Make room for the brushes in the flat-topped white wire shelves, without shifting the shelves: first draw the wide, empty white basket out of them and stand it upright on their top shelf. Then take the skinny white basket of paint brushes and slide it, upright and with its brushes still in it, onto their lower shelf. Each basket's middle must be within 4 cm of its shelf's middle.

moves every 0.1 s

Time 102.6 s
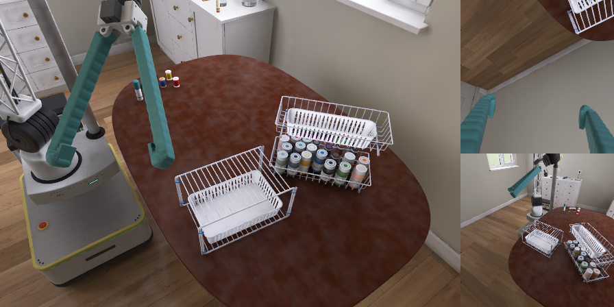C547 R444603339496556417597484484190e328513460

R500500500500500500460
R503502499502502499460
R508506498505504497460
R516513495509508494500
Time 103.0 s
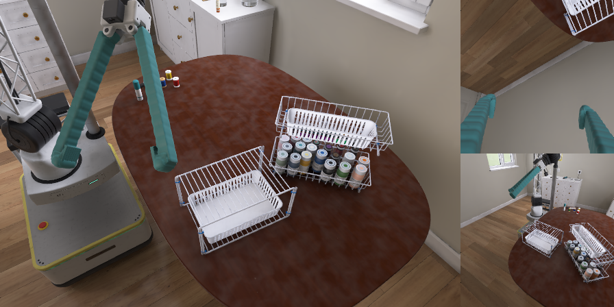C547 R446605338494560421596482479187e331513459

R523520492514513491500
R532527490519517488460
R539532489523519485460
R542535489526520484460
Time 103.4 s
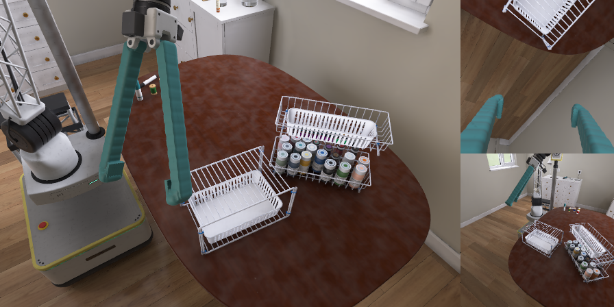C547 R460616335490583444583476449152e351517448

R544536489527520483460
R545537490528518483460
R545537491528517483460
R545539492529516483460
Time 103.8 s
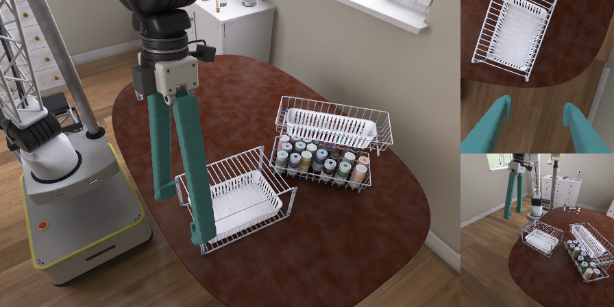C547 R479632331500599484560487421116e372528424

R545539494530515483460
R543539496532514484460
R543540499533513484460
R541541502534513484460
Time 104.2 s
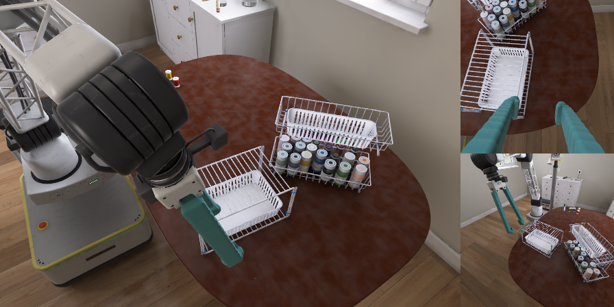C547 R498648329522594527543516411080e383543395

R538539505534512485460
R535539509534511487460
R532540514534511488500
R527537517531510490500
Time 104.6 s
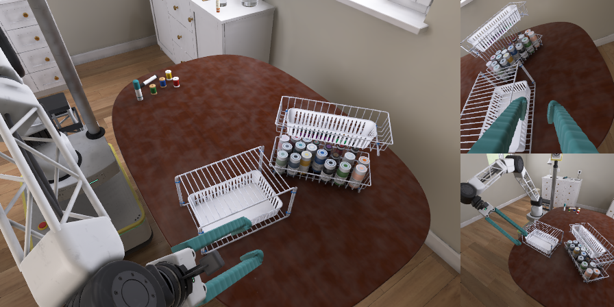C547 R512664333543567560534550420044e388561370

R521533519526507493500
R515526519518504496500
R509519515510502498500
R503509510504501499500
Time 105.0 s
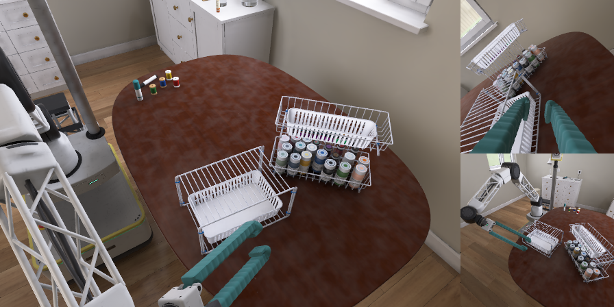C547 R518674339550550571533565432036e393573359

R501504505501500500500
hold
hold
hold
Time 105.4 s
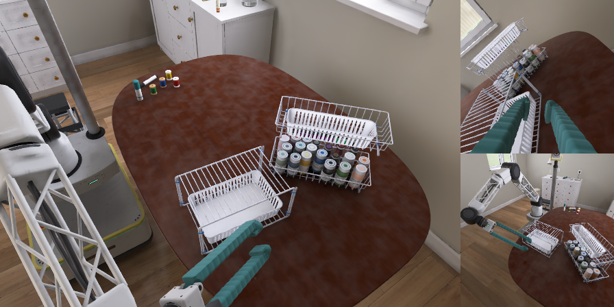C547 R518674340549550571533565432036e393574359

R499503506
R498507513501500501500
R497510521
R497512526
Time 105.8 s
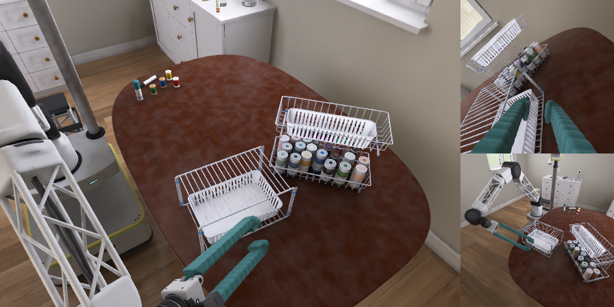C547 R518678346549549572533566433036e393572361

R496513528
R495515526500499501500
R494515520
R494513516
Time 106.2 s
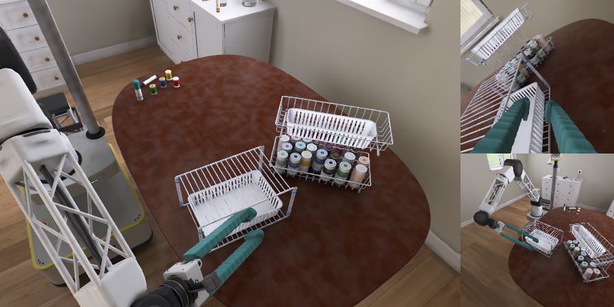C547 R516684356549549572533567433036e393568365

R494510512
R496508508499500500480
R499506502495500498500
R501505497490499496500
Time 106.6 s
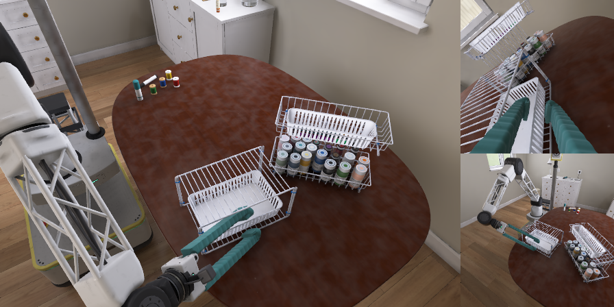C547 R514687359550550570534563430036e392565367

R502504494485499494500
R503505493483500493500
R503505494484501493471
R502504495486501494500
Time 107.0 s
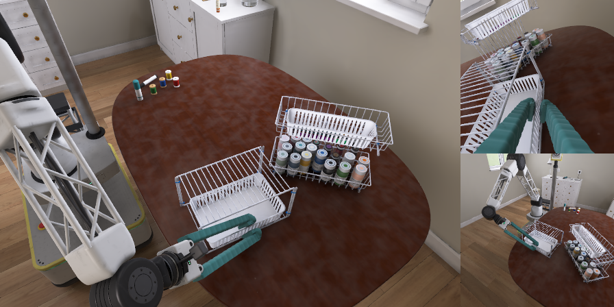C547 R516689356556559559540543419008e388557375

R501502496491501497500
R500500499496500499500
R500501500
hold
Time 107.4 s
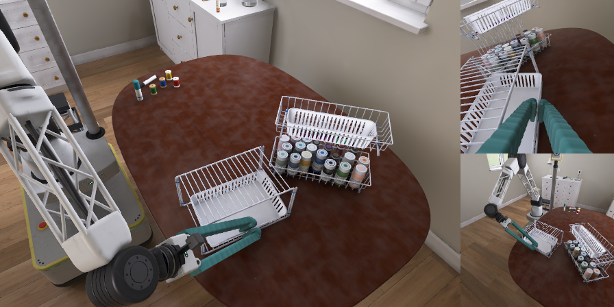C547 R516690356557561555541537417001e386554378

hold
R501497499
R502495497499500500500
R504492491497499498500
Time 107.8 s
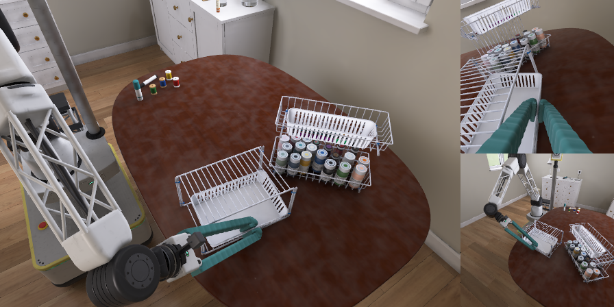C547 R516688355557561555541536416001e386554378

R507490484494499496500
R510490476491498495500
R514491471490498495500
R517494465492499496500
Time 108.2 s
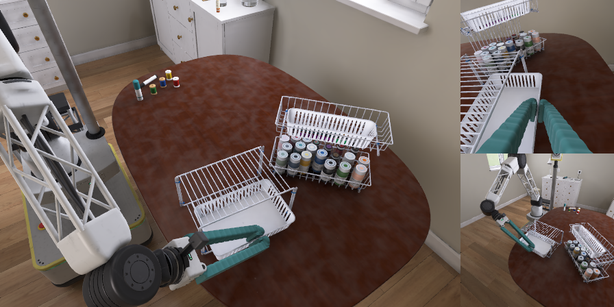C547 R521685344559564549546523414001e385554378

R519496460496500497500
R521497456
R522495456
R521487460
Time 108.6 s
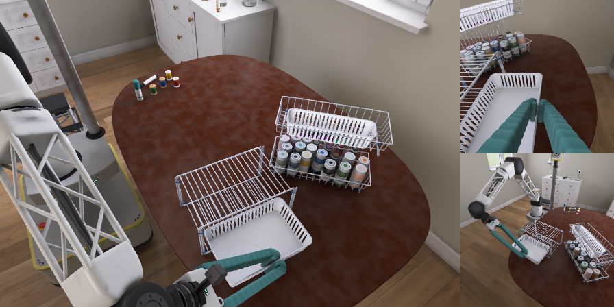C547 R530683326558565549547522414001e391564368

R517477464
R512466474
R508458484
R503453494
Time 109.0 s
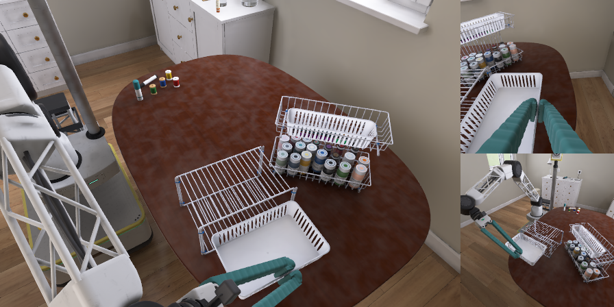C547 R535668316560565548546521414001e393570363

R499451501
R496452509500500499500
R493456515
R493467515
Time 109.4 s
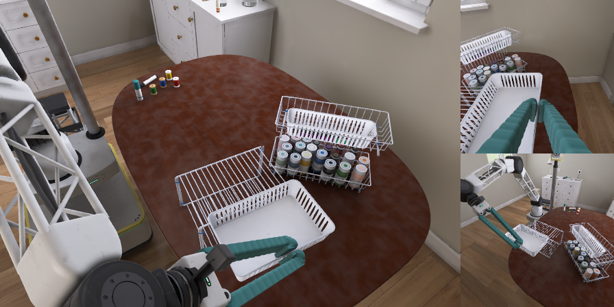C547 R533649321560565547546520414001e389563369

R495477511
R498489505
hold
hold
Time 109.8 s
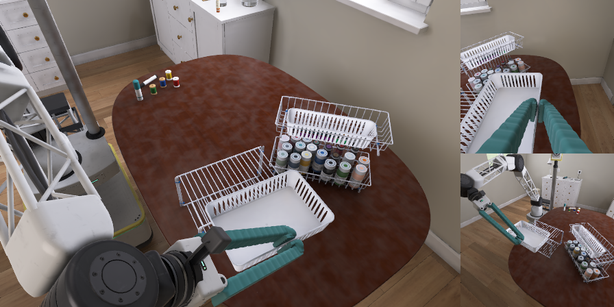C547 R532645322560564547546520414001e387560371

hold
hold
R496500508
R491500517
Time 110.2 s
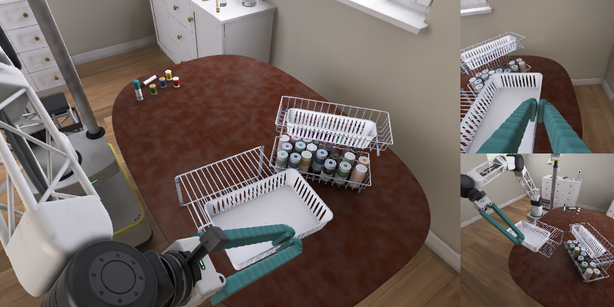C547 R531645325560564548547520414001e387559372

R485499529
R480500538
R478500544499500501500
R477501545499500501500
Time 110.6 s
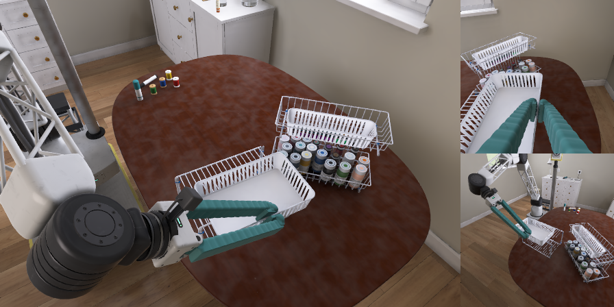C547 R523645340562563546545519413001e378546384

R478502544
R479503542
R482507536
R486510528
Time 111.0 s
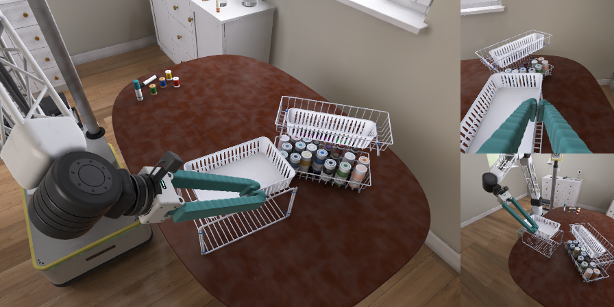C547 R515648357562563546545518413001e370536398

R491512518
R495511511
R498509504
R499506501500500500524
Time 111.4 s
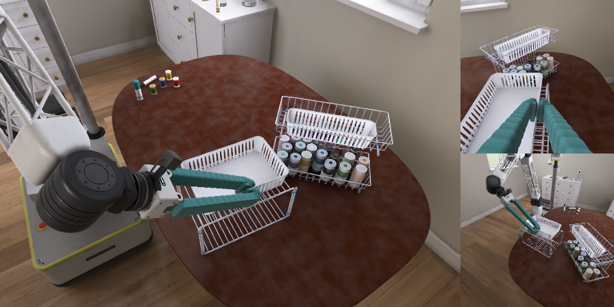C547 R513652361561564547546519413001e369535400

R500503500
R500501500
hold
hold
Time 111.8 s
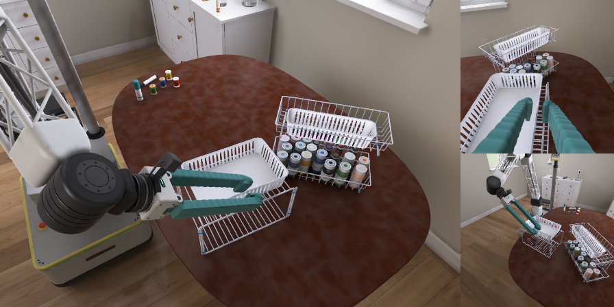C547 R513653361562564546546519413027e369535400

hold
hold
hold
R498495499
R496489498
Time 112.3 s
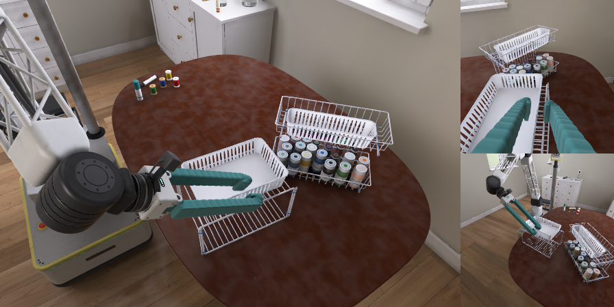C547 R512651361562564546546519413030e369535400

R494478497497501501500
R494469499494504503500
R496459505491507506500
R499456511488510509500
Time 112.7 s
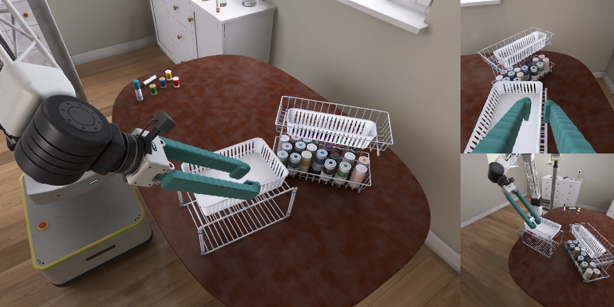C547 R511638361560571536539514409030e362529410

R503457518487512509500
R505461523486512508500
R508466526487512507500
R509470530489512505500
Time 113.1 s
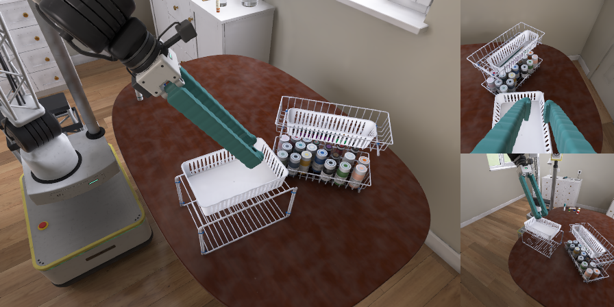C547 R513622371556582511521499402030e353520432

R510474532490512503500
R511477534491511502500
R512479536492510500500
R513483536493509498500
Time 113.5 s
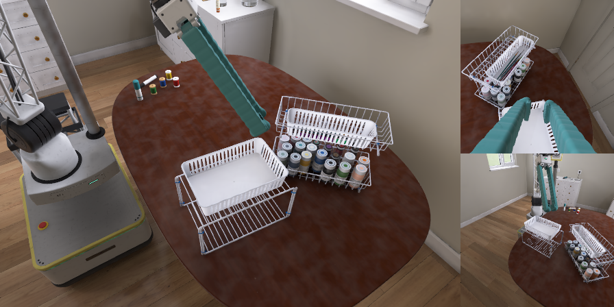C547 R518613386554584491506486401030e346516447

R514485537493509496500
R517487539494508495500
R518489541494507494500
R520493543495507492500
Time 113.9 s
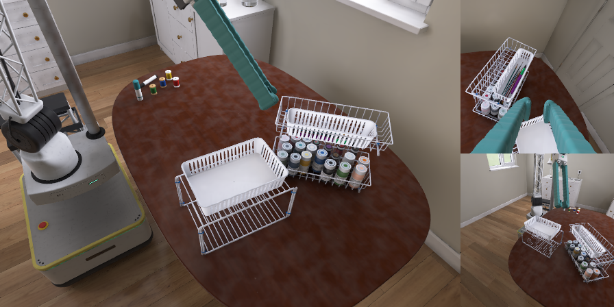C547 R525607402558578476492476403030e340514457

R525497546496506490500
R529504546498505489500
R532510544500504489500
R534516538501503488500
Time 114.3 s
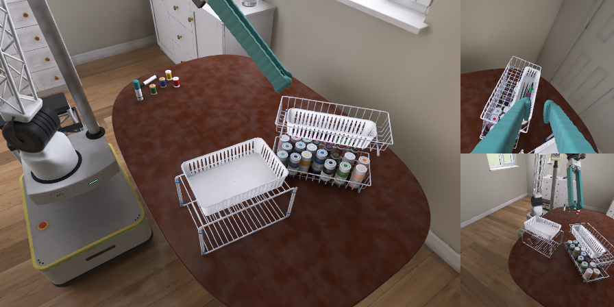C547 R538609421566568467480474406030e341514463

R538526531502503489500
R538532524503502491500
R535535515504501493500
R527530506503501495500
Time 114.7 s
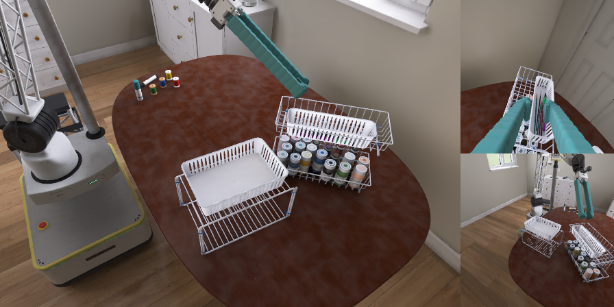C547 R553622430572561467474479406030e354517465

R518523500
R511514498
R505505498
R501501499501500500500
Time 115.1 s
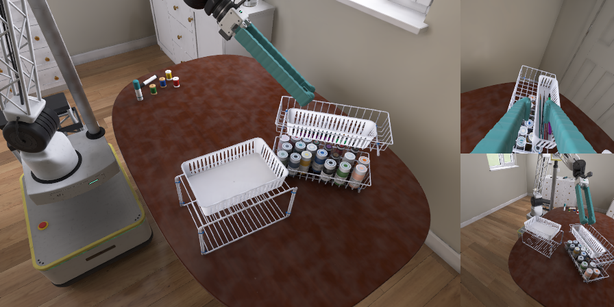C547 R558628430573560467473480406030e360519465

hold
hold
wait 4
R499499499
hold
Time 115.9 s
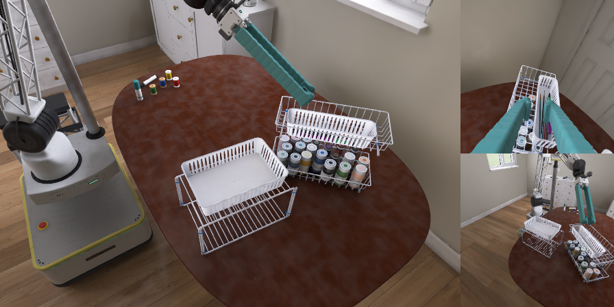C547 R557628430572561467473481406030e360519465

hold
R500500500
hold
R503504499
R507510497
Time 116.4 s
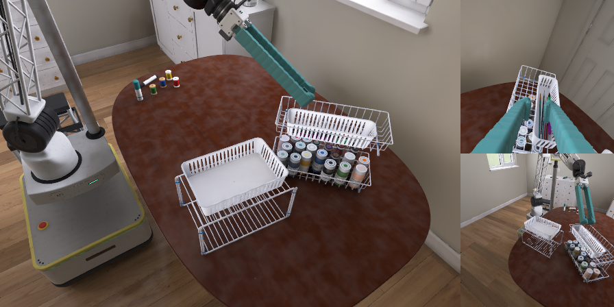C547 R558629429572561467473481406030e361519465

R512519495
R514524494
R511526495
R505523496500499499470
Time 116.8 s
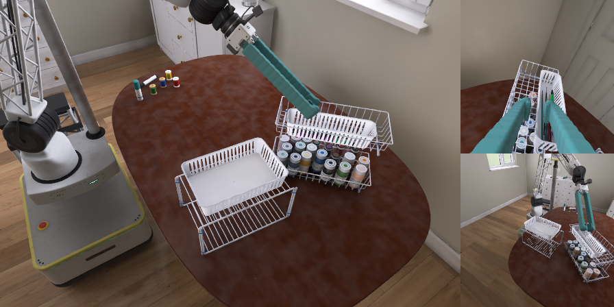C547 R563638427572561467473481406030e368521464

R500519497
R499515497
R499508498
hold
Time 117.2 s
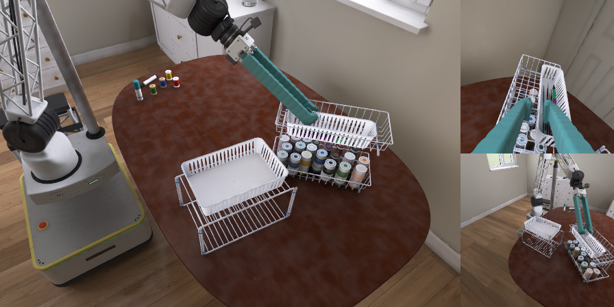C547 R563644426573560468474481405022e371522463

hold
hold
hold
hold
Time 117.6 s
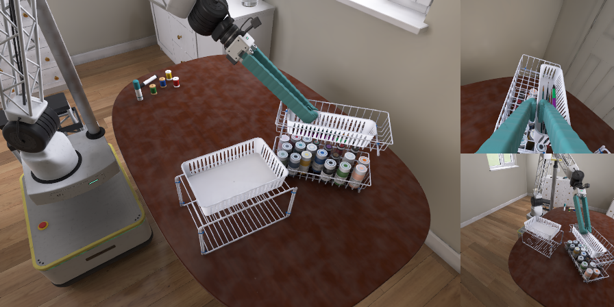C547 R563644426573560468474481405001e371522463

hold
R500494501
R500488502
R501478502
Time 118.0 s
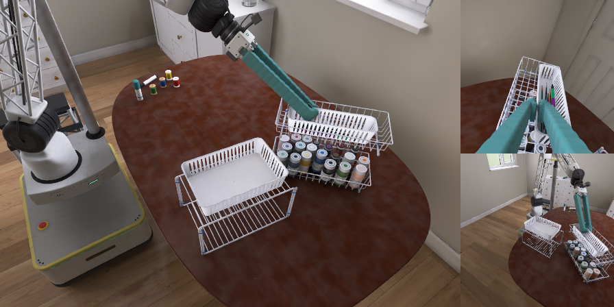C547 R563641427573560468474481405001e370522463

R502471503
R501468504
R502469504
R502475502
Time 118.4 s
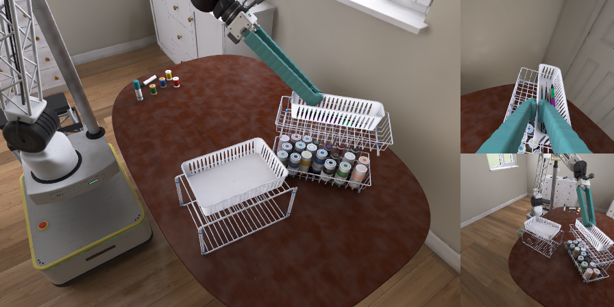C547 R564628428573561468474481405001e366521464

R501483502
R500491501
R500496500
hold
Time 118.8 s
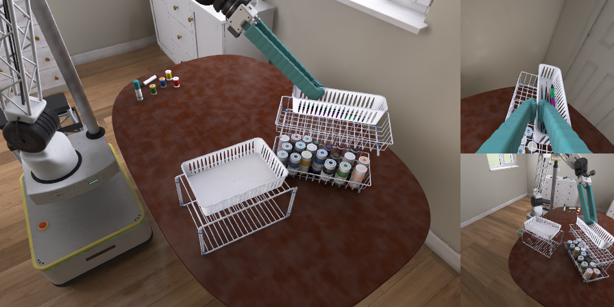C547 R564625428573560468474481405001e365520464

hold
hold
R499500497
R498499494
R497498490501499500500
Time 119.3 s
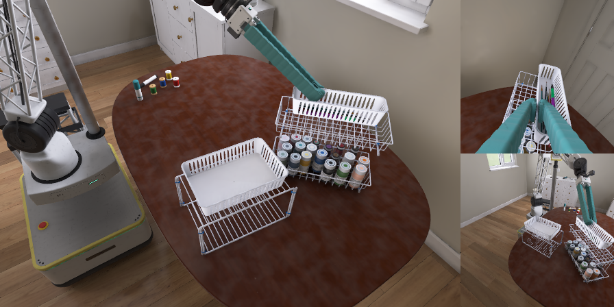C547 R564625427573560468474481405001e365520464

R496498487501498500500
R495499481502497500500
R493499477502497499500
R491498471502497499500
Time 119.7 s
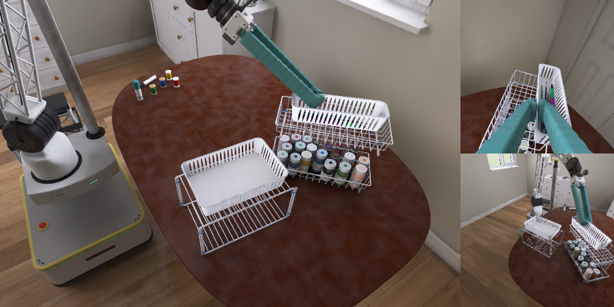C547 R561624419575561473478484404001e362519460

R490497468501497500500
R490498468501497500500
R490498470500497500500
R491498471499497500500
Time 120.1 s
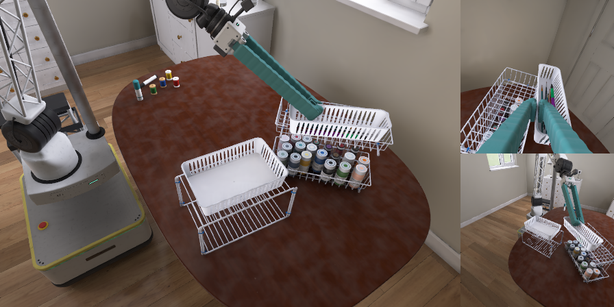C547 R557624406576561478483486402001e358518455

R490499472499497501500
R490499472500497500500
R489499471500496500500
R488500470500496500500
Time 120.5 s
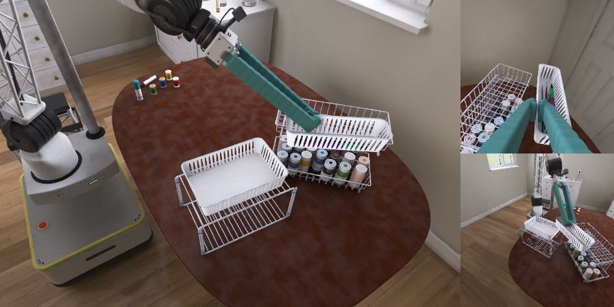C547 R553623394577561483489486402001e356518451

R487500469500496500500
R487500467499496500500
R484501463499496500500
R480501457499495500500
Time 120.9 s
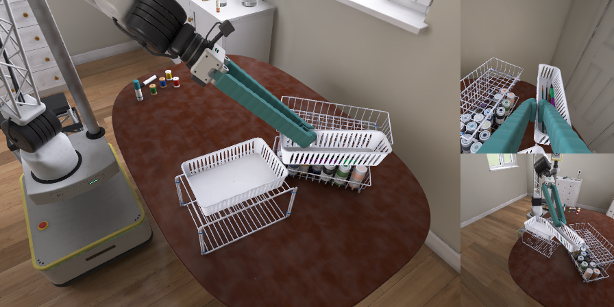C547 R547624379578561488496486401001e354518445

R477501452500494500500
R475502451500493500500
R473504451499494500500
R471504452499494500500
